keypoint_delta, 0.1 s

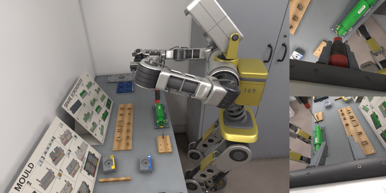R -83 566 1165, -5 47 -88, -100 0 5, 50. L 28 551 897, 0 100 0, 88 0 48, 29. Base. Camera 758, -4 52 85, 100 7 0

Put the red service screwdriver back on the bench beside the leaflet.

R504507491495487494504487494 L483492519488500504510500496 B500500500
